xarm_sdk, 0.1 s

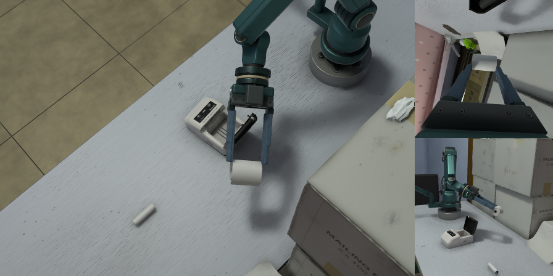R 402 73 930, 71 61 -36, -69 70 -18, 56. Camera 654 312 1771, -24 -35 -91, -73 68 -7
arm.set_servo_cartesian([402.1, 72.9, 930.2, -152.7, 66.3, -109.7])
arm.set_gripper_position(597)

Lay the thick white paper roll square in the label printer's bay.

arm.set_servo_cartesian([373.2, 0.4, 953.2, -145.2, 57.4, -92.1])
arm.set_gripper_position(533)
